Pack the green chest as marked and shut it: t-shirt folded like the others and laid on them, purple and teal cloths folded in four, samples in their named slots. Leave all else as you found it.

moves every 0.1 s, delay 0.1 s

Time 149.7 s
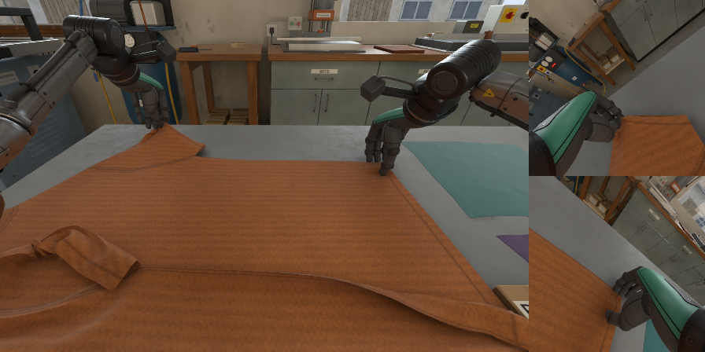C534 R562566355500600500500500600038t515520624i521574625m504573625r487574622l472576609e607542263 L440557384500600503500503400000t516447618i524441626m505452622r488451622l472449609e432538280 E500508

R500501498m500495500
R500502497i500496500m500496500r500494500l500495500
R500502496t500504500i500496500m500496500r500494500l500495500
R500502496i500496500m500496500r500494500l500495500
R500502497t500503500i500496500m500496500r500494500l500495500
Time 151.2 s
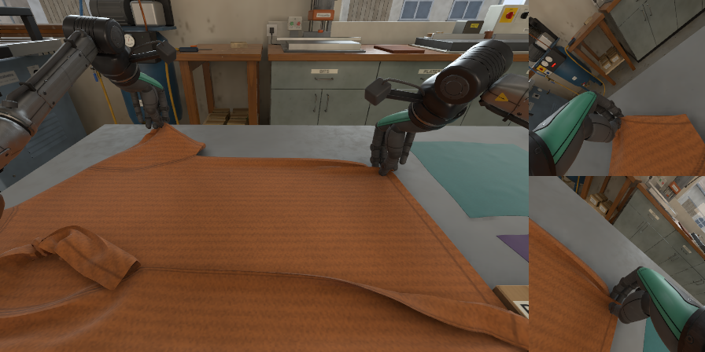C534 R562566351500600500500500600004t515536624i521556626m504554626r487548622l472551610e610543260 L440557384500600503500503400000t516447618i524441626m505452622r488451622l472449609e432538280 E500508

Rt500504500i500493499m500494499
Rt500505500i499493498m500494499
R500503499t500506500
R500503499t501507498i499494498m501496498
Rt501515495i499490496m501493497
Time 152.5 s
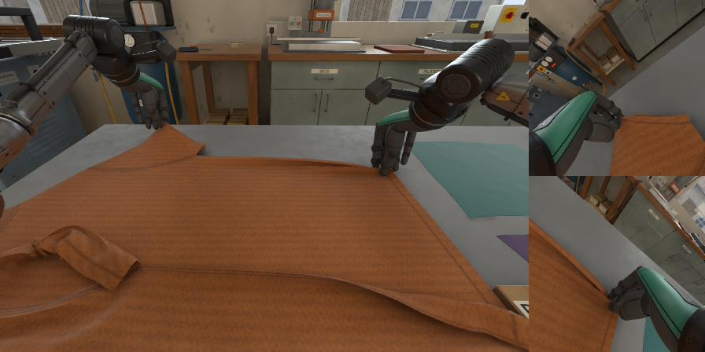C534 R561566351500600500500500600000t515537625i524550626m503551627r487547622l472549609e610542260 L440557384500600503500503400000t516447618i524441626m505452622r488451622l472449609e432538279 E500508

R500489497
R500489497
R500491498
R500493498
R500495499
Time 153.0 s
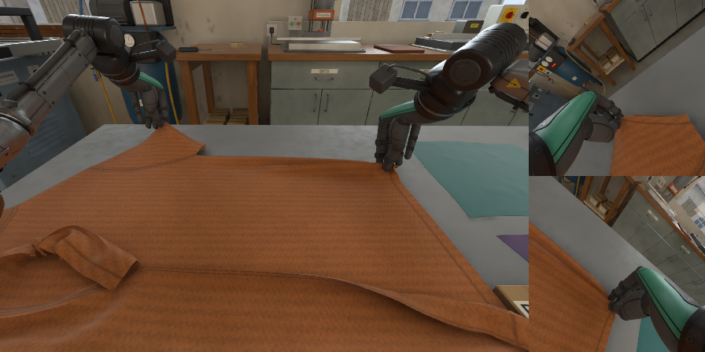C534 R561562349500600500500500600000t515537625i523550626m503551627r487547622l472549609e610541260 L440556384500600503500503400000t516447618i524441626m505452622r488451622l472449609e432538279 E500508

R500497499
hold
hold
hold
L500497498
R500499499 L500494497
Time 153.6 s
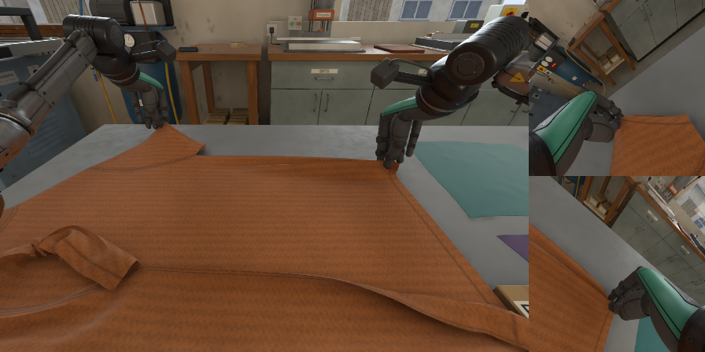C534 R561560349500600500500500600000t515537625i523550626m503551627r487547622l472549609e610541260 L440557384500600503500503400000t516447618i524441626m505452622r488451622l472449609e432538279 E500508

R500498499 L500491496
R500497498 L500489495
R500497498 L500487493
R500497497 L500486492
R500497497 L500485490
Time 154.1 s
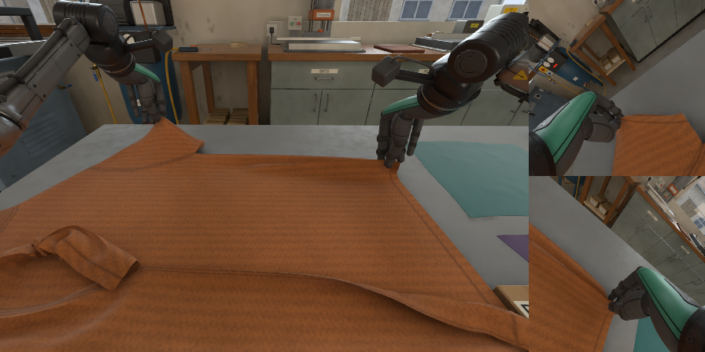C534 R561560349500600500500500600000t515537625i523550626m503551627r487547622l472549609e610540260 L440552382500600503500503400000t516447618i524441626m505452622r488451622l472449609e430538279 E500508

R501496497 L499483489
R501496497 L499481487
R501495496 L500480485
R500496495 L500479483e487498496
R500495495 L500479482e487498495
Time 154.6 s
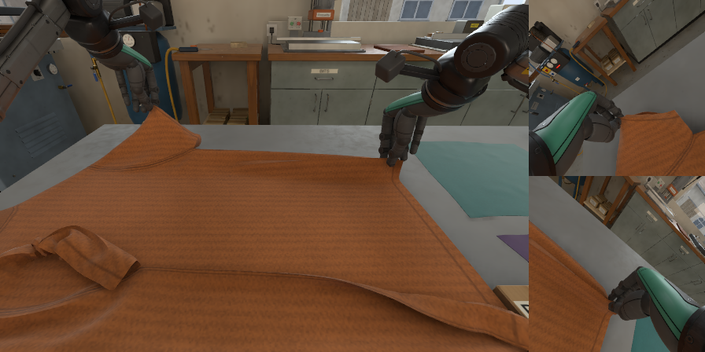C534 R562558347500600500500500600000t515537625i523550626m503551627r487547622l472549609e610540259 L440543376500600504500504400000t516447618i524441626m505452622r488451622l472449609e426538278 E500508

R500496495 L499480480
R501495495 L499481479
R501496494 L499483477499500500500
R500495493 L499483477498500500500
R500495493 L500483475
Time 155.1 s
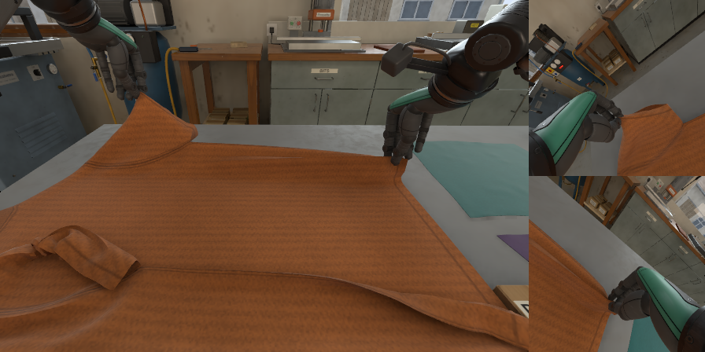C534 R562556344500600500500500600000t515537625i523550626m503551627r487547622l472549609e612539258 L439534365500600503500503400000t516447618i524441626m505452622r488451622l472449609e420538276 E500508

R500495493 L500484474498500499500
R501496493 L500487473
R500497492 L500490473498500500500
R500498492 L499492473
R500498493 L500493473
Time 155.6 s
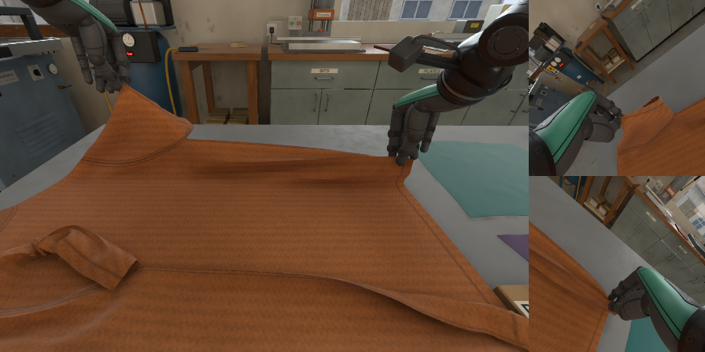C534 R562554341500600500500500600000t515537625i523550626m503551627r487547622l472549609e613539256 L439527352500600501500501400000t516447618i524441626m505452622r488451622l472449609e415539274 E500508

R500498493 L499494473e485502491
R500498492 L500495473e481499489
R500498492 L499496472e479497487
R500500492 L500499472e480499487
R500499494 L500499473e479497485
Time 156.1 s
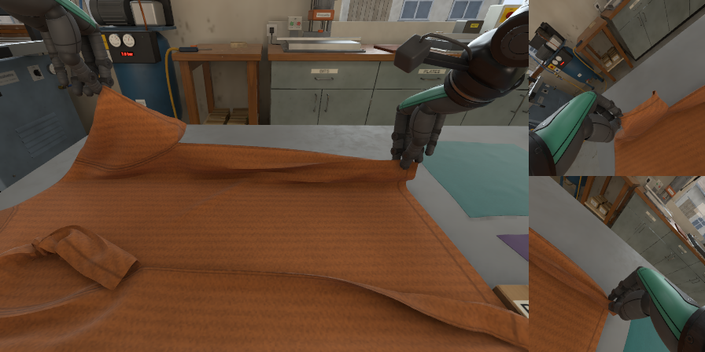C534 R562553337500600500500500600000t515537625i523550626m503551627r487547622l472549609e615539255 L439526338500600501500501400000t516447618i524441626m505452622r488451622l472449609e407541269 E500508

R500501493 L500502472e478497483
R500501493 L500503471e478497481
R500501492 L500505471e479498480
R500503492 L500507471e479498479
R500504493 L500510472e479498478
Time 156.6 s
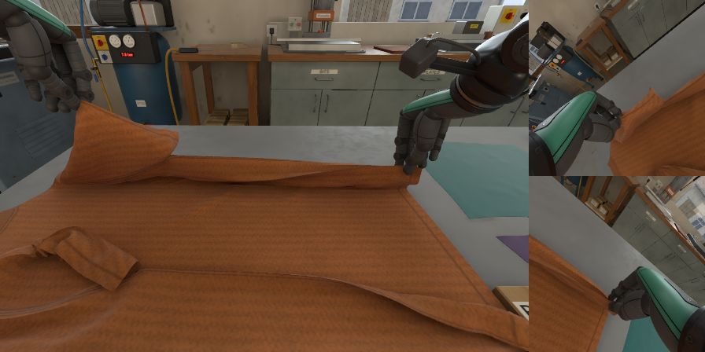C534 R562554334500600500500500600000t515537625i523550626m503551627r487547622l472549609e616539253 L439528324500600501500501400000t516447618i524441626m505452622r488451622l472449609e396540260 E500508

R500503494 L500510473e480498477
R500502494 L500510475e482497477
R500502494 L500511476e484498477
R500504494 L500513477
R500504495 L500515478
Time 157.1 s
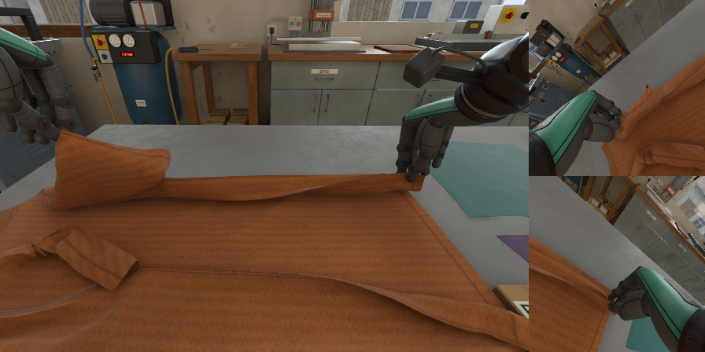C534 R562556331500600500500500600000t515537625i523550626m503551627r487547622l472549609e618540250 L439534312500600500500500400000t516447618i524441626m505452622r488451622l472449609e387539249 E500508

R500505495 L500517479
R499505495 L500518480
R499505495 L501519481
R500505496 L501519483
R500505496 L500519485
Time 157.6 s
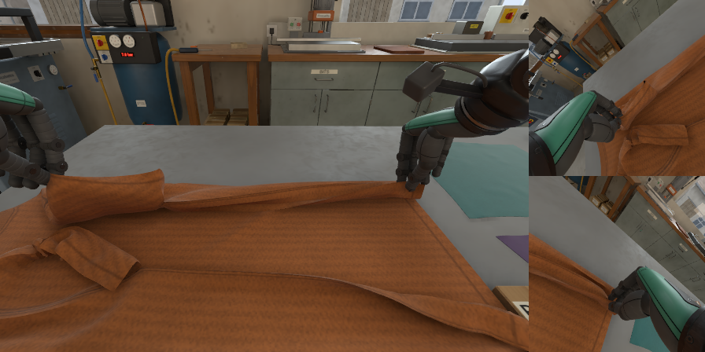C534 R562559329500600500500500600000t515537625i523550626m503551627r487547622l472549609e619540249 L439543302500600500500500400000t516447618i524441626m505452622r488451622l472449609e381541238 E500508

R500505497 L500518487
R500504497 L500517489
R500504498 L500516491
R499504498 L500515492
R499504498 L500513493
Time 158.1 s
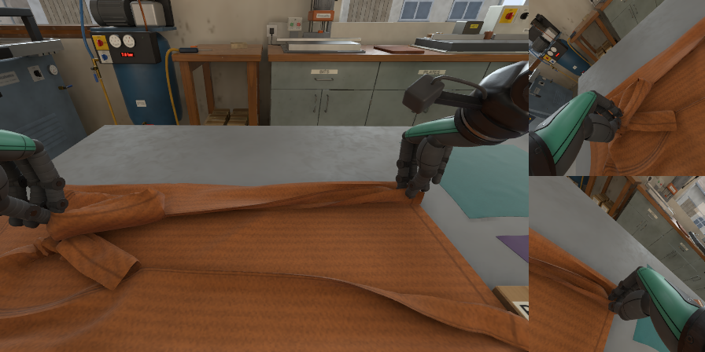C534 R562561328500600500500500600000t515537625i523550626m503551627r487547622l472549609e620541247 L439552296500600500500500400000t516447618i524441626m505452622r488451622l472449609e377540227 E500508

R500503498 L500512494m500505498
R500503499 L500510496
R500502499 L500509497
R500502499 L500507498
L500505498
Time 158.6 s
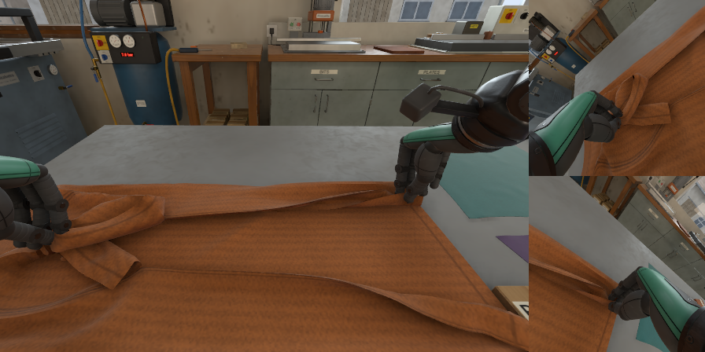C534 R561563327500600500500500600000t515537625i523550626m503551627r487547622l472549609e621542246 L440558294500600500500500400000t516447618i524441626m504452622r488451622l472449609e375539221 E500508

Li496528487
L500501499
Li496528487
Lt505475484
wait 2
Lt505475483
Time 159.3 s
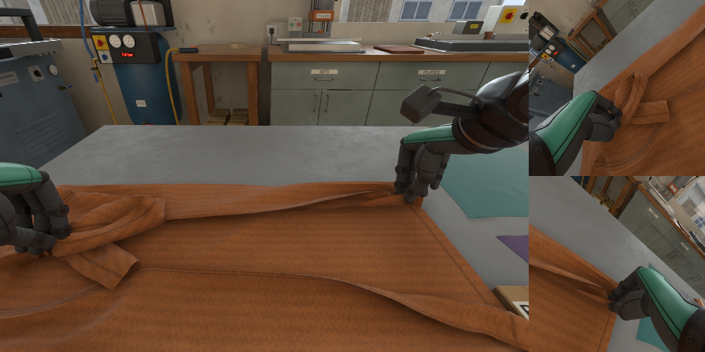C534 R561563327500600500500500600000t515537625i523550626m503551627r487547622l472549609e621542246 L440559293500600500500500400000t515446619i523440627m504452622r488451622l472449609e375539220 E500508

hold
R500500498
R501500495 L500500499
R501501492 L500500498
R501501490 L500501496
R501501490
R502500491 L500500497
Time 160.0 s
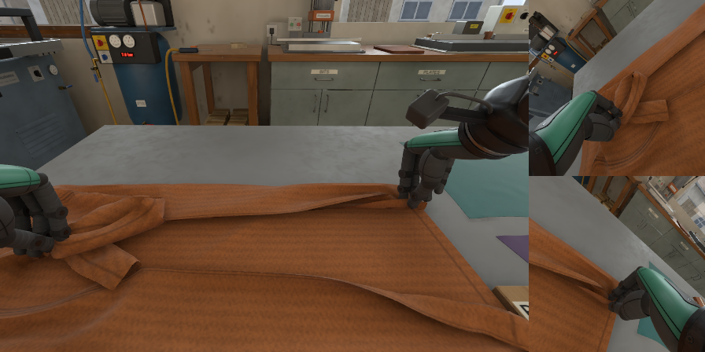C534 R562563324500600500500500600000t515537625i523550626m503551627r487547622l472549609e622542244 L440559293500600500500500400000t515446619i523440627m504452622r488451622l472449609e375538219 E500508

R501500494 L500500498
hold
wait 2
Lt505476484
R500500498t502517494i497492497m501496497r500503500l499503500 L500499498t504481488i497524489m500501498r500498500l500497501
R500499497t501502497i499506500m501508499r500512501l497512501 L500499497t501503500i498508496m500490502r500491500l498489501
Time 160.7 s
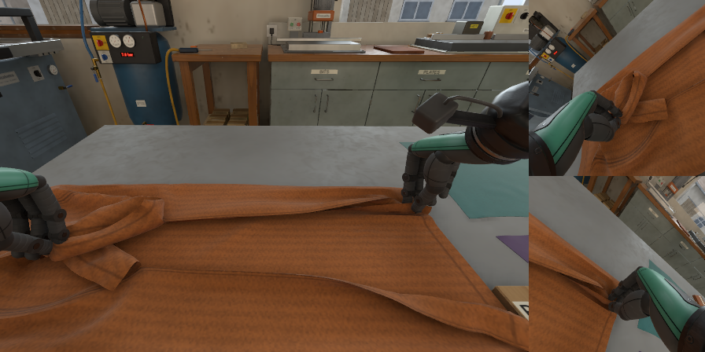C534 R562564322500600500500500600000t515537625i523550626m503551627r487547622l472549609e623541242 L440559292500600500500500400000t515446619i523440627m504452622r488451622l472449609e375538218 E500508

R500499497t500487499i500518501m501518499r500520501l499522501 L500499497t500527506i499491499m499481503r500480501l499482501
R500499497t500482499i500521500m500520499r500521501l500520500 L500499497t500534506i500486499m499478503r500479500l501483500
R500500497t500482501i499519499m500517499r501513499 L500499497t500540506i499485499m500481503l501486499
R500499496t500491500i499510499r500509499l501508499 L500499496t500518501i499491500m501489501r500492499l501492499
R500499496m500503500r500506499l501505499 Lt500505500i500498500l501494499
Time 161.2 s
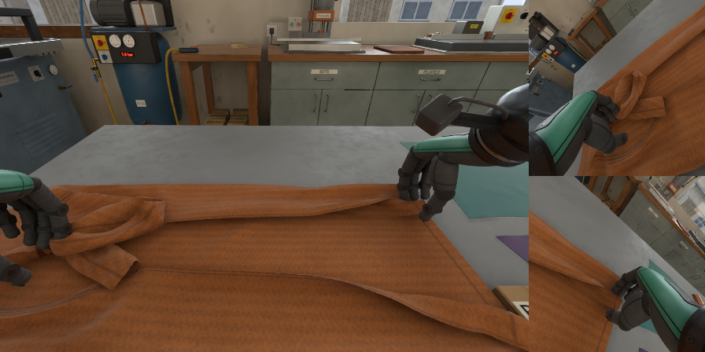C534 R562564320500600500500500600037t515521624i521572625m504573625r488570622l471572610e623541241 L440559291500600500500500400038t515481624i521426625m503429625r488428622l472427610e375537217 E500508

R500499496i500501500 L500499497t500498500
R500499497 L500500497r500499500
R500499497 L500500496
R500499497 L500499496t500499500
R500499496 L500499497
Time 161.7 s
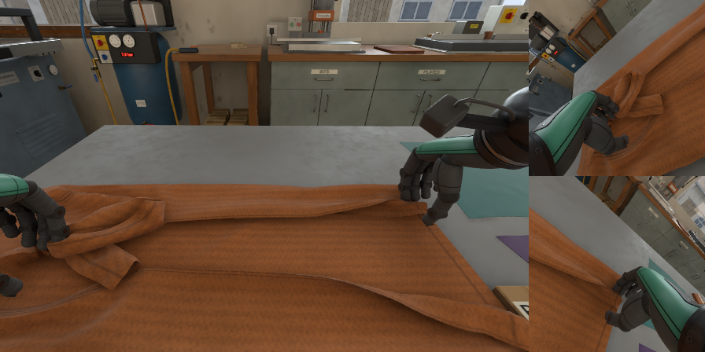C534 R562563319500600500500500600040t515519624i521574625m504574625r487575622l472576609e624541240 L440559289500600500500500400041t515481624i521425625m504426626r487425622l473423609e375536215 E500508

R500499496 L500499497
R500499497 L500499498
hold
R500500499
hold
hold
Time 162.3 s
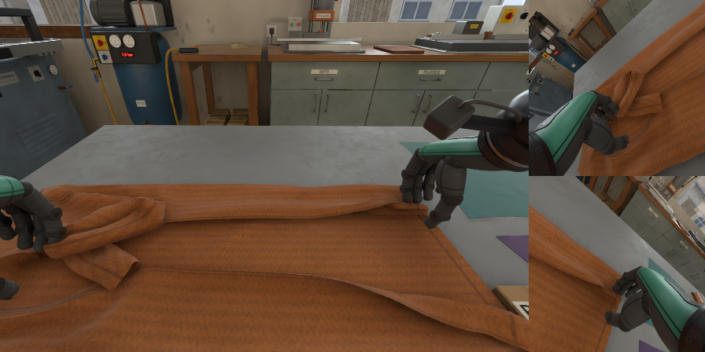C534 R562563317500600500500500600040t515519624i521574625m504574625r487575622l472576609e624541240 L440559288500600500500500400040t515481624i521425625m504426626r487425622l473423609e374536214 E500508

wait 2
R500493499 L500495498
R500487498 L500489496
R500479496 L500483495
R500475494 L500480496
R500472494 L501478499
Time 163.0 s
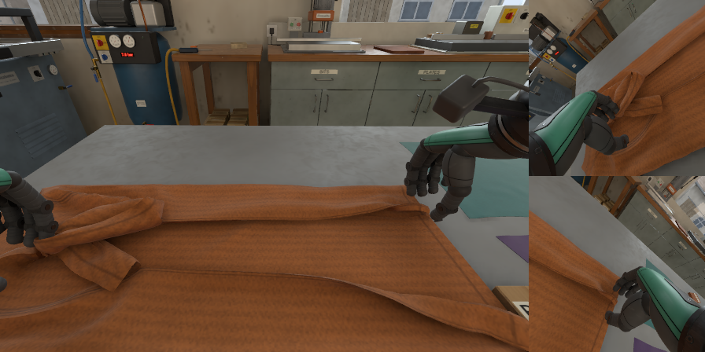C534 R562558316500600500500500600040t515519624i521574625m504574625r487575622l472576609e624540240 L440554287500600500500500400040t515481624i521425625m504426626r487425622l473423609e375536215 E500508

R500472493 L502478501
R500472493 L503478504
R500473493 L505479506
R500477494 L506482506
R500483495 L505486506
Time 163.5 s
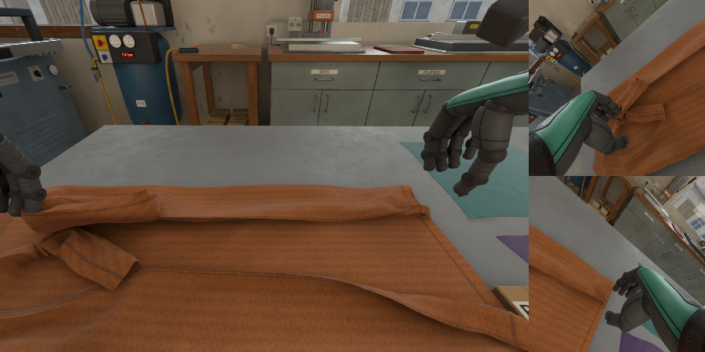C534 R562544313500600500500500600040t515519624i521574625m504574625r487575622l472576609e623537243 L441543288500600500500500400040t515481624i521425625m504425626r487425622l473423609e377539227 E500508

R500491497 L503492503
R500496498
hold
L500500500
hold
R500499500 L500499500
R500494499e499493499 L500494499501500500500
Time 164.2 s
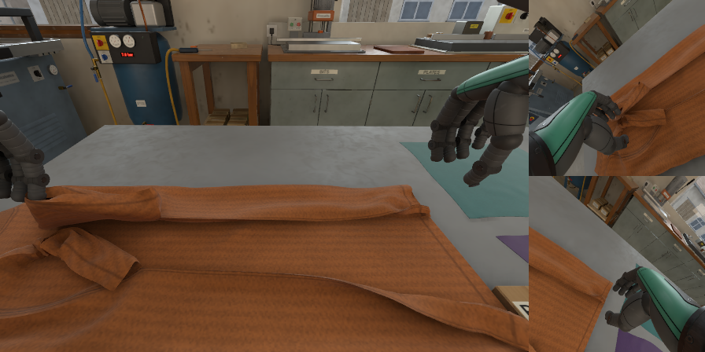C534 R562541312500600500500500600040t515519624i521574625m504574625r487575622l472576609e622535244 L442541289500600500500500400040t515481624i521425625m504425626r487425622l473423609e379540233 E500508

R500486498501501500500e499489498 L500487498e501492499
R500478497e497483497 L500479497e502486498
R500474497501500500500e496478496 L500474497501500500500e504481497
R500469499e496472495 L500469498e504475497
R500471499e496474496 L500472499e504476497
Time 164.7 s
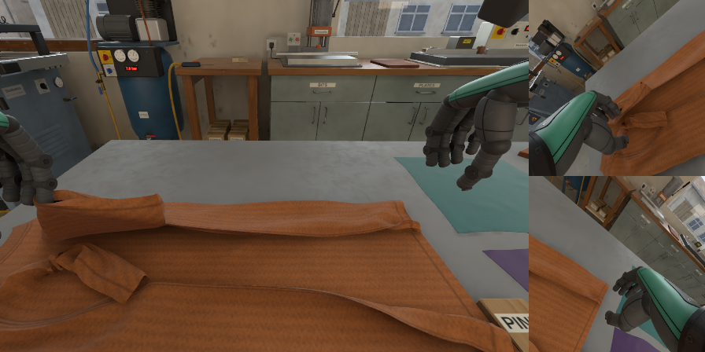C531 R562542316500600501500499600040t515519624i521574625m504574625r487575622l472576609e621538247 L442542293500600501500501400040t515481624i521425625m504425626r487425622l473423609e380543237 E500508

R500475500e496475496 L500475500e504478497
R500477501e497475494 L500477501e503477494
R500476500e497473493 L500476500e503476493
R500477499e498473493 L500477499e502475492
R500478500e498475493 L500478500e502477493
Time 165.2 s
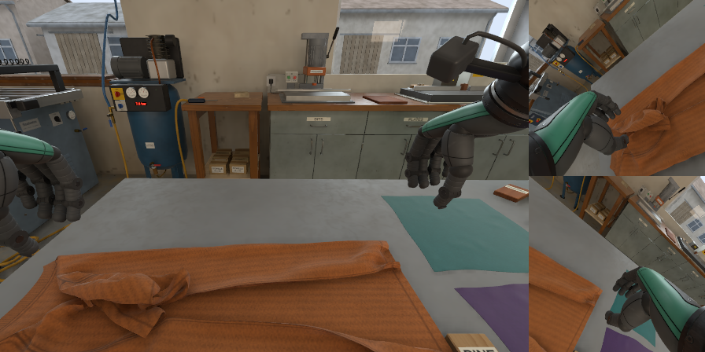C526 R562547325500600501500499600040t515519624i521574625m504574625r487575622l472576609e619543255 L442547303500600501500501400040t515481624i521425625m504425626r487425622l473423609e382550245 E500508

R500480501e497476494 L500479501e503478495
R500479501e497475494 L500479501e503479495
R500480500e497476494 L500480500e503479495
R500480500500500500500e497477495 L500480500499500500500e503480496
R500482501e497478496 L500482501e504482497
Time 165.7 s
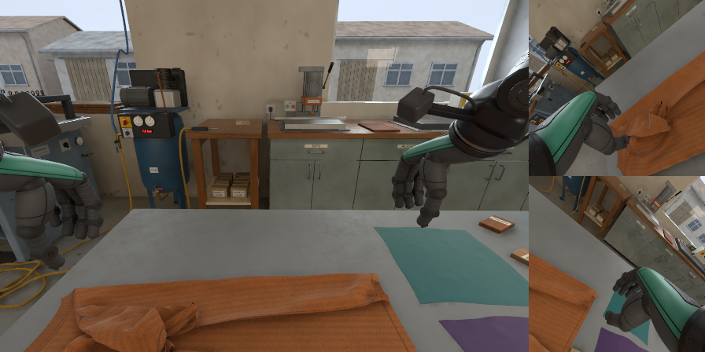C522 R562552334500600501500499600040t515519624i521574625m504574625r487575622l472576609e618547260 L442553311500600501500501400040t515481624i521425625m504425626r487425622l473423609e383555251 E500508

R500487502499500500500e497480495 L500487502e503485495
Re498486496 L500493502e502490495
R500499501 L500498501500500500500e502497498
Le501502500
R500499501
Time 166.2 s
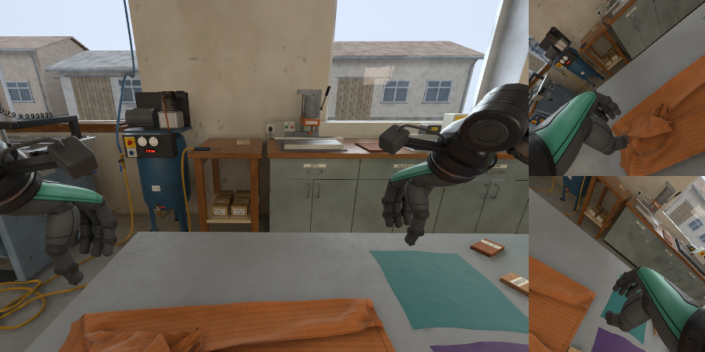C519 R562559341500600500500500600040t515519624i521574625m504574625r487575622l472576609e617551264 L442559318500600500500500400040t515481624i521425625m504425626r487425622l473423609e384560255 E500508

hold
hold
E500501
E500516
E500545
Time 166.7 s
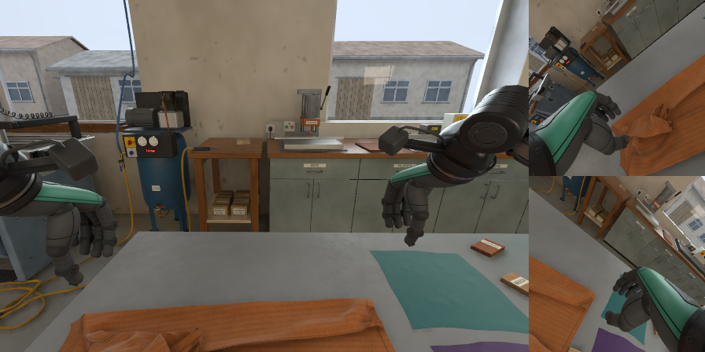C519 R562559341500600500500500600040t515519624i521574625m504574625r487575622l472576609e617550264 L442559318500600500500500400040t515481624i521425625m504425626r487425622l473423609e384561255 E500508

E500577
E500596
E500593
E500568
hold
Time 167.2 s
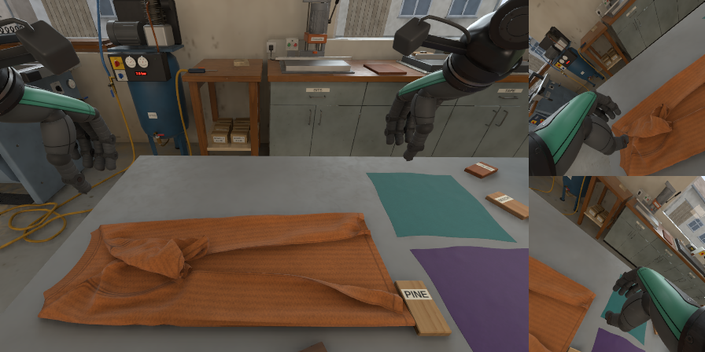C538 R562550341500600500500500600040t515519624i521574625m504574625r487575622l472576609e617542264 L442550318500600500500500400040t515481624i521425625m504425626r487425622l473423609e384552255 E500527

hold
hold
hold
hold
hold
L503503501t500502500i500499500m500498500r500498500l500498500
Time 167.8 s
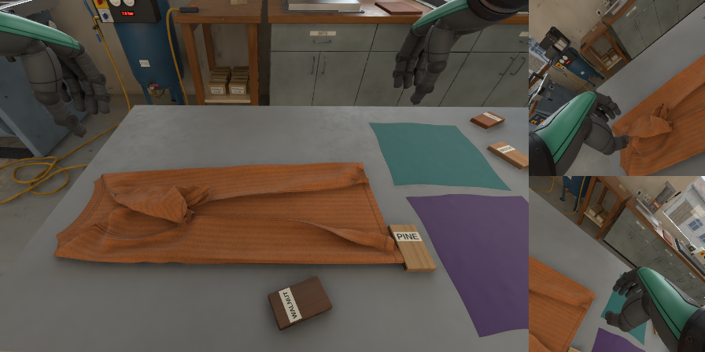C546 R562547341500600500500500600040t515519624i521574625m504574625r487575622l472576609e617539264 L442547319500600500500500400040t515481624i521425625m504425626r487425622l473423609e384549257 E500535

L506509502500499500500
L510516503500498500500
L513521503500497500500i500499500
L515527504500497500500
L516531504500497500500
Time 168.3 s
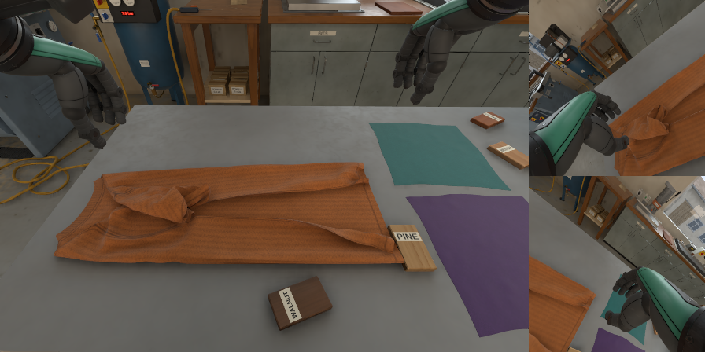C546 R562547341500600500500500600040t515519624i521574625m504574625r487575622l472576609e617539264 L446554321500600500503500400044t515482624i521424625m504423626r487424621l473421609e386551258 E500535

L515532504500496500500
L515533504500496500500
L513534504500496500500
L511534503500497500500
L509534502500497500500
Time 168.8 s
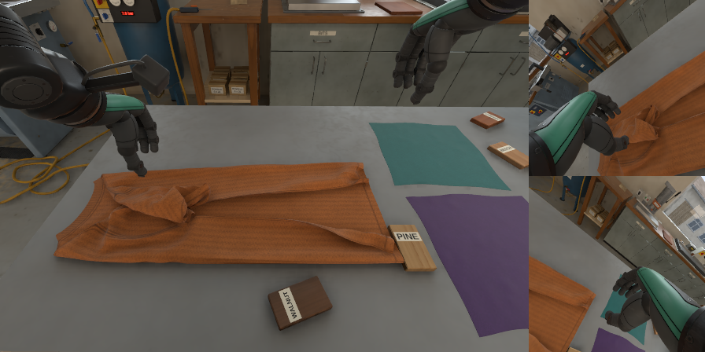C546 R562547341500600500500500600040t515519624i521574625m504574625r487575622l472576609e617539264 L454571323500600500509500400044t515483624i521424625m504423626r487424621l473421609e388558259 E500535

L507534502500496500500
L505534502
L503534501501498500500
L502535501
L502534500
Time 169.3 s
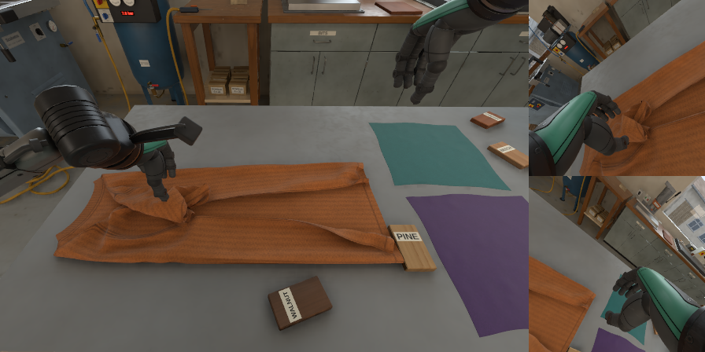C546 R562547341500600500500500600040t515519624i521574625m504574625r487575622l472576609e617539264 L456588324500600500514500401044t515483624i521424625m504423626r487424621l473421609e390564257 E500535

L501532500e498505492
L500528500
L500522500
L500515500
L500508500
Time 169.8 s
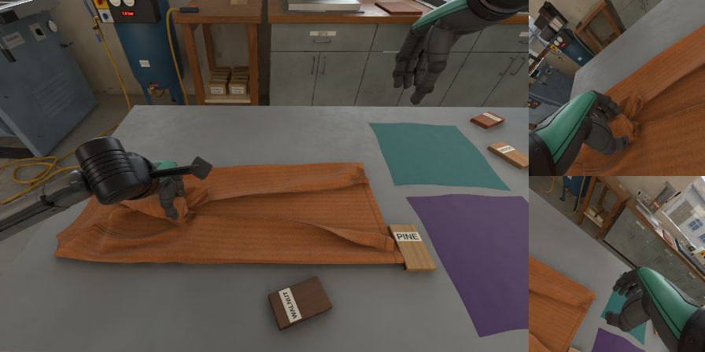C546 R562547342500600500500500600040t515519624i521574625m504574625r487575622l472576609e617539264 L457603324500600500514500401044t515483624i521424625m504423626r487424621l473421609e389568253 E500535

hold
hold
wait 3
L501498500
hold
hold
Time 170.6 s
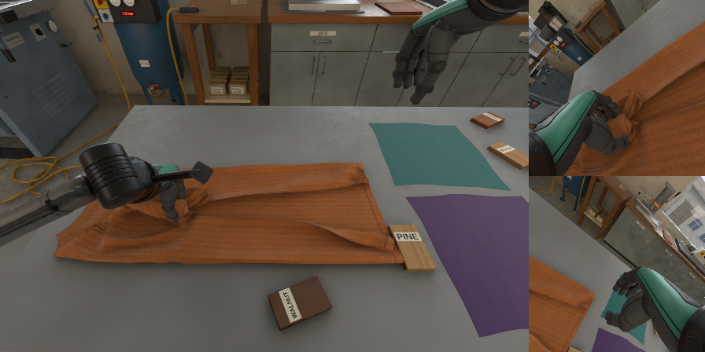C546 R562547342500600500500500600040t515519624i521574625m504574625r487575622l472576609e617539264 L457604325500600500514500401044t515483624i521424625m504423626r487424621l473421609e389568253 E500535

hold
Lt500497500i500503500m500503500r500503500l500503500
Lt500495500i500505500m500506500r500505500l500505500
Lt500495500r500505500l500505500
Lt500495500i500505500m500506500r500505500l500505500
Lt500496500i500505500m500506500r500505500l500505500
Lt500496500i500505500m500506500r500505500l500505500
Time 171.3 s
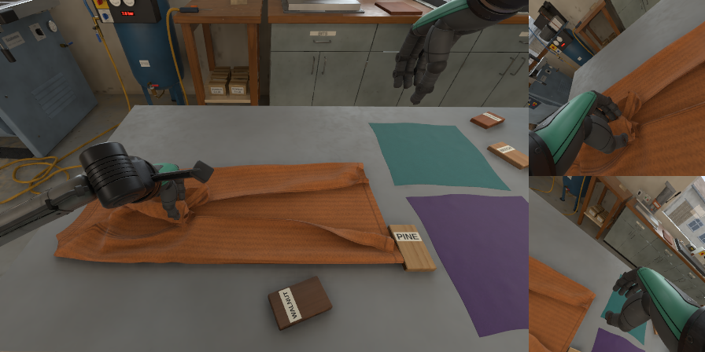C546 R562547342500600500500500600040t515519624i521574625m504574625r487575622l472576609e617539264 L457604325500600500514500401033t515477624i521429625m504430626r487429621l473427609e389568253 E500535

Lt500496500i500505500m500506500r500505500l500505500
Lt500496500i500505500m500506500r500505500l500505500
Lt500495500i500505500m500506500r500505500l500505500
Lt500495500i500505500m500506500r500505500l500505500
Lt500495500i500505500m500506500r500505500l500505500
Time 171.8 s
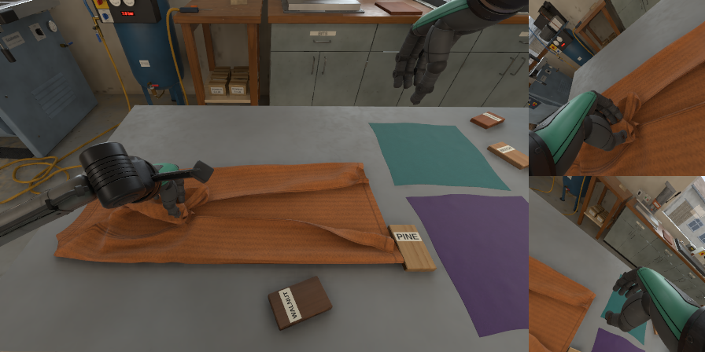C546 R562547342500600500500500600040t515519624i521574625m504574625r487575622l472576609e617539264 L457604325500600500514500401018t515471625i521437625m504439626r487437622l472435609e389568253 E500535

Lt500495500i500505500m500506500r500505500l500505500
Lt499495500i500506500m500506500r500505500l500505500
Lt499495500i500506500m500506499r500505500l500505500
Lt500495500i500506500m500506499r500505500l500505500
Lt500494500i500506500m500506500r500505500l500505500
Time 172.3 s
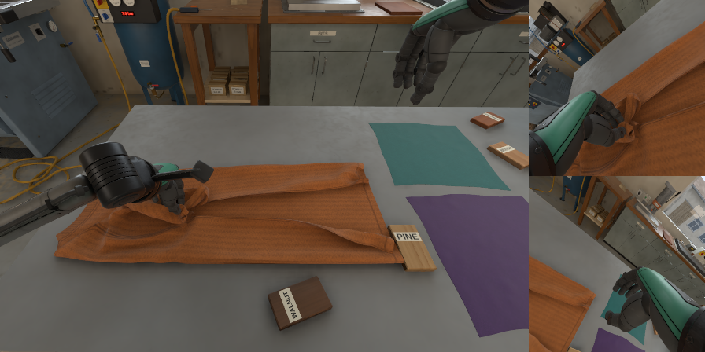C546 R562547342500600500500500600040t515519624i521574625m504574625r487575622l472576609e617539264 L457604325500600500514500401003t515464625i521445626m504448626r487445622l472443609e389568253 E500535

Lt500494500i500507499r500505500l500505500
Lt500491499m500504499r500505500l500505500
Lt501490497i499505498m500504497
Lt502483494i498508497m500506496
Lt502478491i498512495m501508495
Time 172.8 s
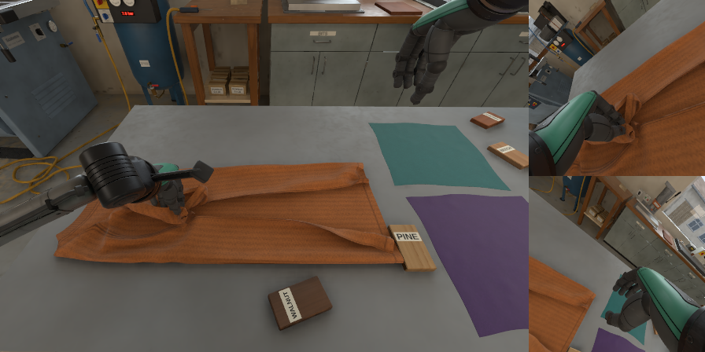C546 R562547342500600500500500600040t515519624i521574625m504574625r487575622l472576609e617539264 L457604325500600500514500401000t515463626i522449626m504450627r487452622l472450609e389568253 E500535

Lt502477491
hold
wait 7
L499497501500501500500
L498494502500502500500
L496489505500503500500
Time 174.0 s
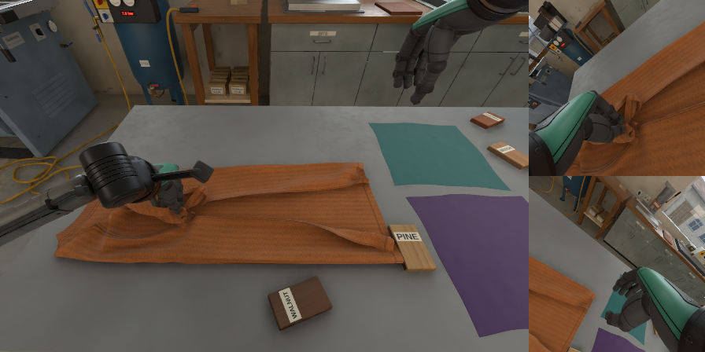C546 R562547342500600500500500600040t515519624i521574625m504574625r487575622l472576609e617539264 L457603325500600500513500401000t515462625i522449626m504451626r487453622l472451609e389568253 E500535

L496487506500503500500
L495485507500504500500
L495485507500504500500
L495484507500504500500
L496484507500504500500
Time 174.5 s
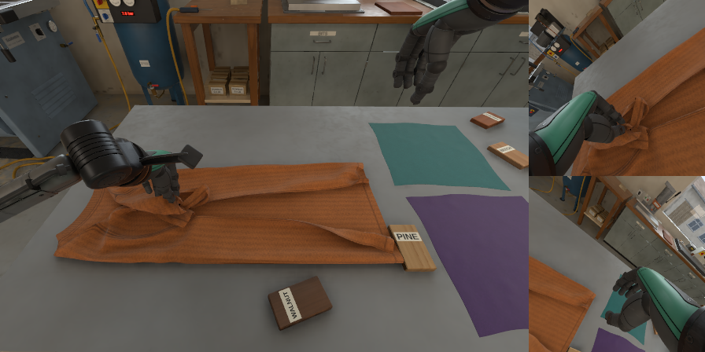C546 R562547342500600500500500600040t515519624i521574625m504574625r487575622l472576609e617539264 L455597328500600500507500400000t515462625i522449626m504451626r487453622l472451609e388566253 E500535

L496484507500504500500
L495486507500504500500
L496488506500503500500
L497491504500502500500
hold
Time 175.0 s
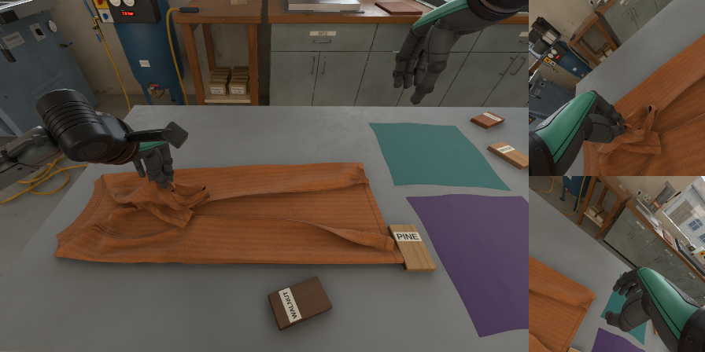C546 R562547342500600500500500600040t515519624i521574625m504574625r487575622l472576609e617539264 L453590331500600500501500400000t515462625i522449626m504451626r487453622l472451609e388563255 E500535

hold
hold
hold
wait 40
L499496502500502500500
L497493504500503500500
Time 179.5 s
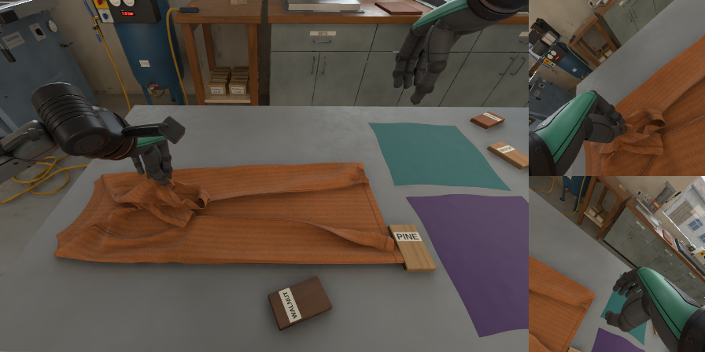C546 R562547342500600500500500600040t515519624i521574625m504574625r487575622l472576609e617539264 L452589331500600500500500400000t515462625i522449626m504451626r487453622l472451609e388563255 E500535

L495488508500504500500
L495486510500505500500
L494482514500507499500
L493481517500509500500
L492480520500509500500
